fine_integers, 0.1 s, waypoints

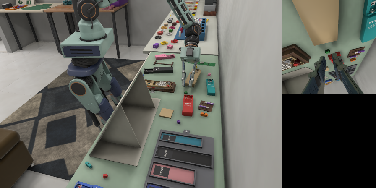R 533 -155 49, -12 -69 -71, 97 -22 5, 20. Base. Camera 430 -1047 588, -13 82 -56, 99 11 -6
53313,-15460,4929,19783,15524,-7640,2026,0,0,0

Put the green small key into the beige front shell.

53368,-14746,4448,18138,15120,-9355,2025,-45,6,-1
